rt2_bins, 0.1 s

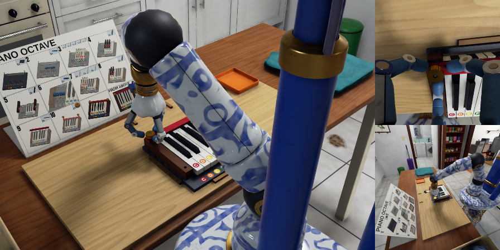R 519 -45 67, 0 1 -100, -59 -80 -1, 33, tips 0 -24 133, 20 13 132, -21 13 133. Base. Camera -242 447 765, 62 -51 -59, -65 -76 -2

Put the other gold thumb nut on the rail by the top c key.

0 128 128 131 128 128 128 196 128 128 128 128 128 128 128 128 128 128 128 128
